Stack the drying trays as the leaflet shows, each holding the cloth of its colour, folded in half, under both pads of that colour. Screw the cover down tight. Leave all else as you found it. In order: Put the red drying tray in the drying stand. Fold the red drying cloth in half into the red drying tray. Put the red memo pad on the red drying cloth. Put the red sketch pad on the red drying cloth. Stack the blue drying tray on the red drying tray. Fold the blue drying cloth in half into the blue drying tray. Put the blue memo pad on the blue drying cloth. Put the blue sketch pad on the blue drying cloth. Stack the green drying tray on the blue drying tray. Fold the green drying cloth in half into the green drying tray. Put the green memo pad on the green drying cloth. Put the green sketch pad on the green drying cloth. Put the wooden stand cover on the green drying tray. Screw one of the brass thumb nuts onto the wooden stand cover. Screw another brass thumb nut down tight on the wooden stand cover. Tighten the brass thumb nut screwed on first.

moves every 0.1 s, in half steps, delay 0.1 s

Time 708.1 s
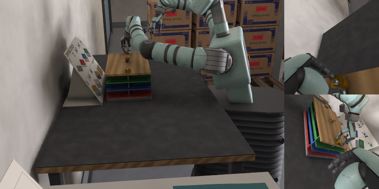C523 R519598734499600500434500425045t513511605i517568605m503568605e603569746 L472615684500600500562500421012t516478604i512444605m506462552e507590597

L507496500502506499500t498470487
hold
L507496500500504500500
hold
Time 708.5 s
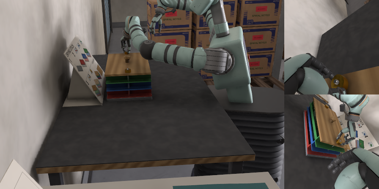C523 R519598734499600500434500425045t513511605i517568605m503568605e603569746 L472615684500600500560500420012t516478604i512444605m506462552e507590596

L507496500500504500500
L509496499500506500500
Lt496470487
L508496502502504499500
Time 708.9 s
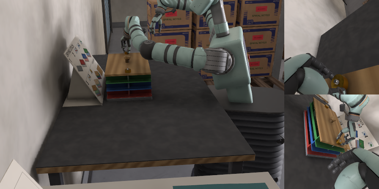C523 R519598734500600500434500425045t513511605i517568605m503568605e603569746 L472615684500600500558500419012t516477604i512444605m506462552e507590596

L510496501502506499500
L509496499500506500500
L508496502500508500500
L510496501500510500500
